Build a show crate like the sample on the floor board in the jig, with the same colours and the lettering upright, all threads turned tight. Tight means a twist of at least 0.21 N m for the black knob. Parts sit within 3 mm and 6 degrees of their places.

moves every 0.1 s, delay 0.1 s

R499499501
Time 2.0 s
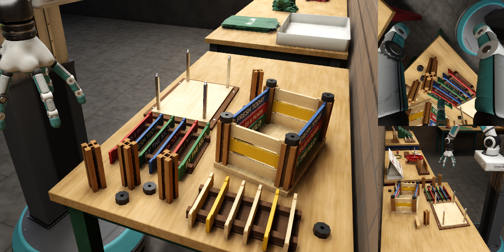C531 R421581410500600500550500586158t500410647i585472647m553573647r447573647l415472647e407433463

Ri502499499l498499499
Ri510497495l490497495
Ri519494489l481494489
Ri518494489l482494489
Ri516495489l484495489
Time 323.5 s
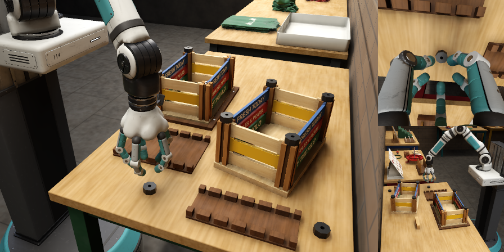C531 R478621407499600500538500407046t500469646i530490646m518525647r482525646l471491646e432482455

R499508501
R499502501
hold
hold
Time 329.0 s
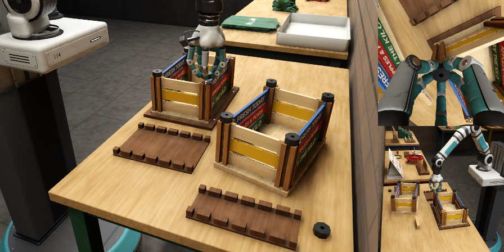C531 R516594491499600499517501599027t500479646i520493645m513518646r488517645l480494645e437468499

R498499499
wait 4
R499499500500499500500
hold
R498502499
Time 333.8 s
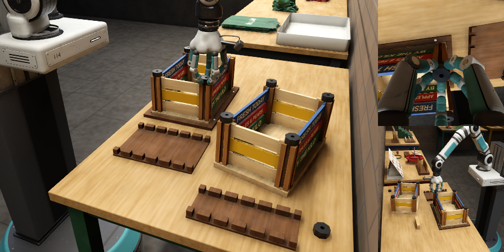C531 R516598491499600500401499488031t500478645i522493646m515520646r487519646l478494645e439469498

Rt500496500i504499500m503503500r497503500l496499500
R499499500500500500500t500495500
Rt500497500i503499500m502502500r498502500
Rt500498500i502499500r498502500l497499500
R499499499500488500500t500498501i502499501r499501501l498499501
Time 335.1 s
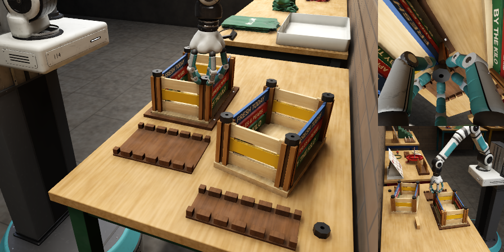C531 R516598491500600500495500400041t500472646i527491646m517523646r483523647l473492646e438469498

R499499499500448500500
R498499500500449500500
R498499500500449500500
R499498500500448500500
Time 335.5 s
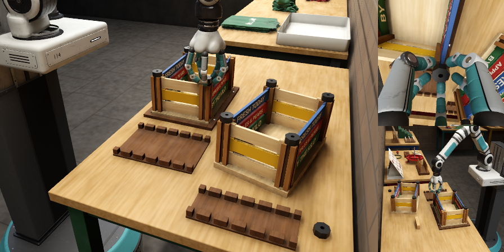C531 R515598491500600499567500425041t500472646i527491646m517523646r483523647l473492646e438469498

R499498499500448501500
R499499499500448501500
R499499499501448500500
R499499500501449500500
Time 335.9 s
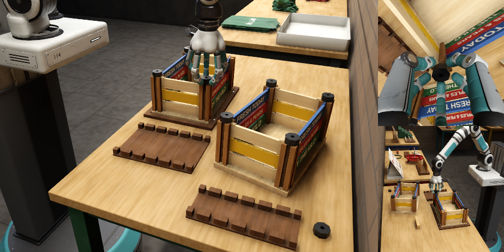C531 R516598491499600499599501485041t500472646i527491646m517523646r483523647l473492646e438469498

R498499500500449500500
R498499500500448500500
R499499499500448500500
R499499499500449500500
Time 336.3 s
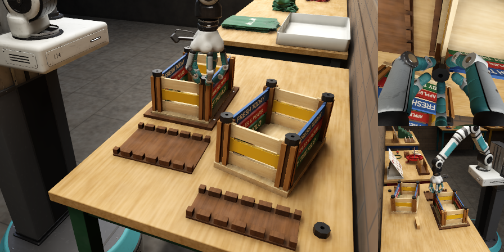C531 R515598491500600500581501559041t500472646i527491646m517523646r483523647l473492646e438469498

R499499499500449500500
R499498500500448501500
R499498500500448501500
R498499500501448500500
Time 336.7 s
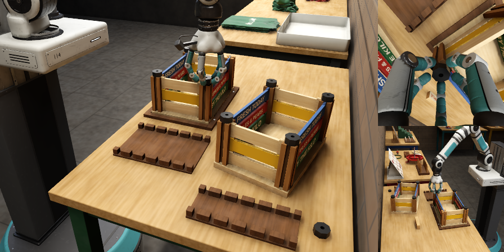C531 R516598491499600499515501599041t500472646i527491646m517523646r483523647l473492646e438469498

R498499499501448500500
R499499499500448500500t500503500i497501500m498498500r502497500l503500500
R499499499500449500500t500504500i496501500m498497500r503496500l504501500
R499499500500449500500r503496500l504501500
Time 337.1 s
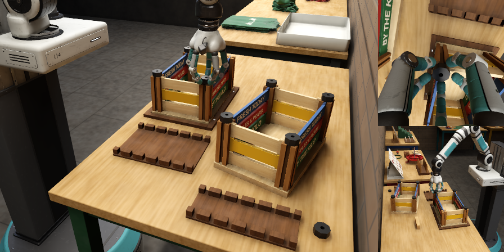C531 R516598491499600499441500581039t500473646i526492646m517523646r484522647l474492646e438469498

R498499500501448500500t500504500i496501500m498497500r503496500l504501500
R498499499501460500500t500504500i496502500m498497500r503496500l504501500
R499499499500481500500t500504500i498501500m497497500r503496500l504501500
Rt500499500i501500500m497497500r500499500l505502500
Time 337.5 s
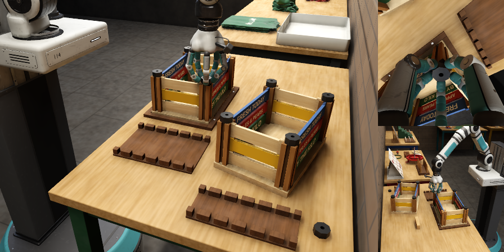C531 R516598491499600500404499529030t500477646i523493647m514519646r486518647l478493647e438469498

Rm497497501l500500499
Rt500505498i492502497m497496498r505493496l506502497
Rt500514494i480506490m490486490r513483489l518506490
R499499499500504500500t500518491i475507486m486482485r516479485l523508486
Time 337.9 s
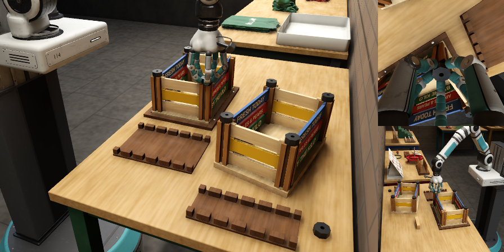C531 R516598491499600499404499528027t500478646i523493647m513517647r487517647l480493646e438469498

R499499499500522500500
R499498499500541499500
R498498499500550499500t500516491i476508485m486482486r516479484l523506486
R498498499500551500500t500518490i473509483m484480484r517477482l526507483
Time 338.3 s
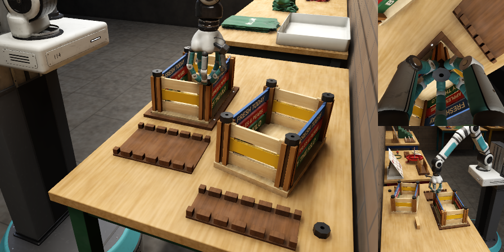C531 R516598491500600500430500572025t500480646i521493646m512517646r488516646l481494646e438469498

R498498500500552500500t500520488i471510481m483478482r519475479l529508481
R498498500499552500500t500521487i470510479m482477480r520474477l530508479
R498498500499552500500r520474478
R499498500500552500500m482477481
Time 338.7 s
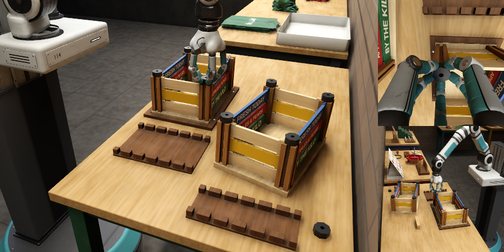C531 R516598491499600499491501600024t500480646i521494646m512516645r488516646l481494646e438469498

R499498500500552499500
R499498500500551499500
R499498500500551500500
R499498500500552500500
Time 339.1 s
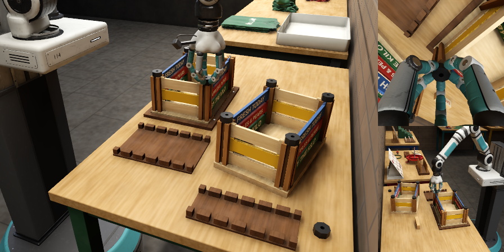C531 R516598491499600499571501570024t500480646i521494646m512516645r488516646l481494646e438469498

R499498500500552500500
R499498500500552499500
R499498500500552499500
R499498500500552500500
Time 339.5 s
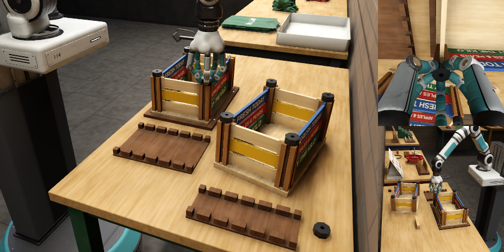C531 R515598490500600499600500509024t500480646i521494646m512516645r488516646l481494646e438469498

R499498500500552500500t500522487i470511479m482478482l530507479
R499498501499552499500
R499498501499552499500
R500498500500552500500
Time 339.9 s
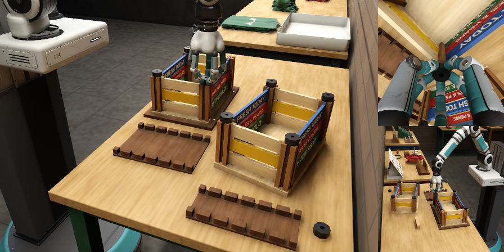C531 R515598491499600499577500436024t500480646i521494646m512517646r487516646l481494646e438469498

R500498500500552500500
R500498500500551499500
R499498500500551499500
R499498500500552499500t500521487r521475477
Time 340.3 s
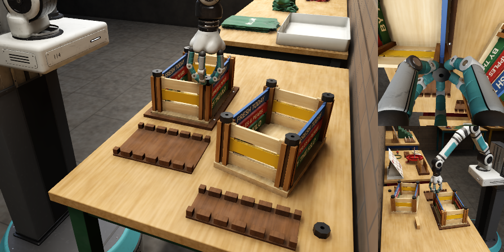C531 R515598491499600500510500400024t500480646i521494646m512517646r487516646l481494646e438469498

R499498500500552500500
R499498499500552500500
R499498499499552500500
R499498499499552499500t500516490i476508485m486483487r517480484l524505485
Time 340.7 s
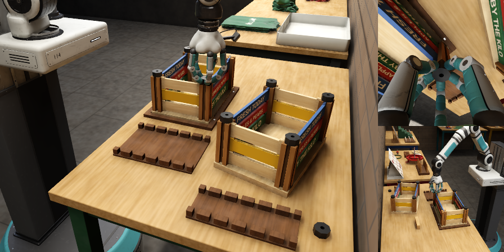C531 R516598491499600500436499423024t500480646i521494646m512517646r488516646l481494646e439469498

R499498499500552499500t500506497i491503496m495494497r506493496l509502496
R499498499500548500500t500499500i500500501m500501500r500500501l499500500
R499498499500530500500i501500500r500501500
Rm500500499r500500499
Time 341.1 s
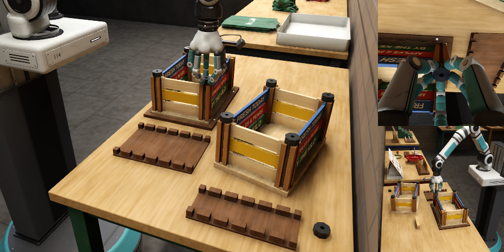C531 R516598491499600500401499484028t500478646i522494647m513518646r487518648l479494646e438469498

Rt500499500i501500499m500500499r500500499l500499499
R498499500500500500500t500497499i502500499m501502499r499501499l499498499
Rt500494500i506498499m503505500r496505499l495497499
Rt500494500i505498500m504505500r496506499l493497500
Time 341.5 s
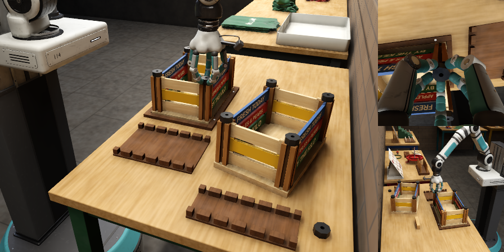C531 R516598491499600500401499488033t500475645i525493646m514520645r486519646l477493646e438469498

Rt500496501i503498501m503503501r497504500l495498501
R499499499500495500500
R499499499500476500500
R499499500500458500500
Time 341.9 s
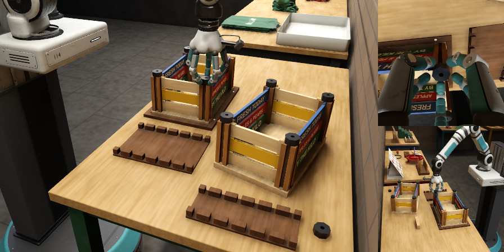C531 R516598491499600500404499473042t500471646i528491647m517523646r483523646l472491647e438469498

R499499500500450500500
R499499499500448500500
R498499499501448500500
R498499499501449500500
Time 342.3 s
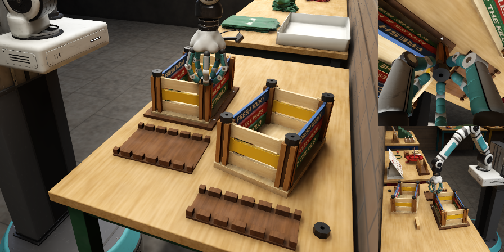C531 R516598491499600500450499413042t500471646i528491647m517523646r483523646l472491647e438469498

R499499499500449500500
R499499500500448500500
R499499500500448500500
R499499499500449500500
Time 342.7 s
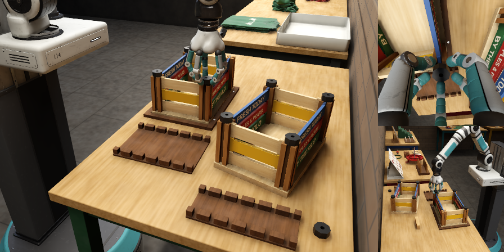C531 R516598491500600499535499406042t500471646i528491647m517523646r483523646l472491647e438469498

R499499499500449501500
R499499500500448501500
R498499500501448500500
R498499499501448500500
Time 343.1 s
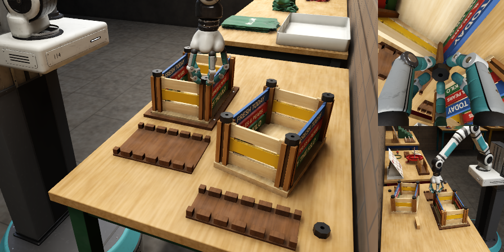C531 R516598491499600499586500450042t500471646i528491647m517523646r483523646l472491647e438469498

R499499499500448500500
R499499500500449500500
R499499500500449501500
R499499499500448501500
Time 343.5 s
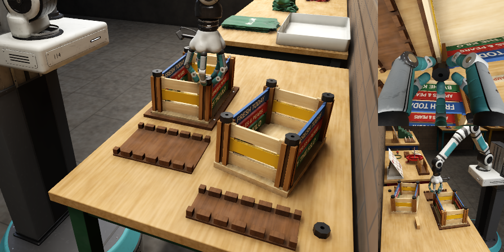C531 R516598491499600499597501525042t500471646i528491647m517523646r483523646l472491647e438469498

R499499499501448500500
R498499499501449500500
R498499500500449500500
R499499500500448500500
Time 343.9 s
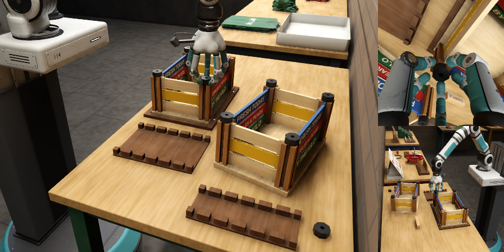C531 R516598491499600500551501586042t500471646i528491647m517523646r483523646l472491647e438469498

R499499500500448500500
R498499499500449500500
R498499499500449500500
R499499499501448500500t500502500i497501500m499499500r501499500l502501500
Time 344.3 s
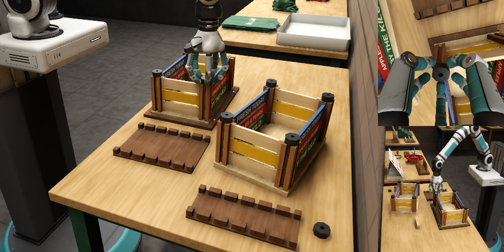C531 R516598491500600499466500594042t500471646i528491647m517523646r483523646l472491647e438469498

R499499500501448500500t500505500i495502500m497496500r503496500l505502500
R499499500500448500500i495502500
R499499500500448500500t500505500i494502500m497496500r503496500l505501500
R499499499500454500500t500505500i494501500m497496500r503496500l505501500
